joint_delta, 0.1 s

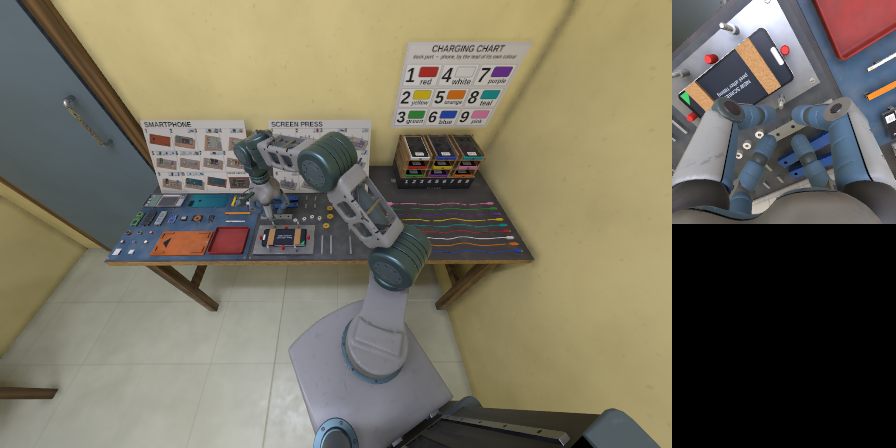R joints 46 -72 43 71 0 66 41, 604 97 88, 0 0 -100, 97 -24 0, 33, tips 0 -26 158, 26 0 157, 0 26 157, -26 0 157. Torso joints 536. Base. Head -27 52. Camera 7 130 718, 55 -28 -79, -45 -89 0

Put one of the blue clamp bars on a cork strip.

R472571538431498530663501t500500499i501500500m500500500r500500500 T499 B500500500
